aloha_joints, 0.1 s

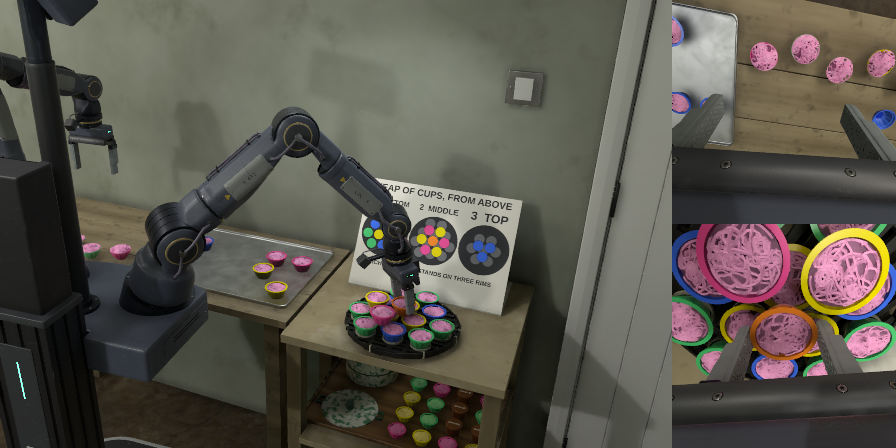R joints 45 35 -22 83 8 37 -15, 319 -660 824, 11 -14 -98, 78 62 0, 59. L joints -4 10 0 102 -21 70 12, 411 251 1031, 0 0 -100, 0 100 0, 110. Torso joints 495. Base. Camera -1058 -902 1644, 87 27 -41, 30 -95 2
[-0.077, 0.183, -0.008, 1.779, -0.370, 1.228, 0.203, 1.00, 0.791, 0.606, -0.386, 1.450, 0.141, 0.639, -0.270, 0.53, 0.495, 0.000, 0.000, 0.000]

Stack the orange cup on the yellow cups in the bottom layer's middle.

[-0.078, 0.183, -0.008, 1.779, -0.370, 1.228, 0.203, 1.00, 0.793, 0.607, -0.385, 1.451, 0.141, 0.635, -0.272, 0.63, 0.495, 0.000, 0.000, 0.000]
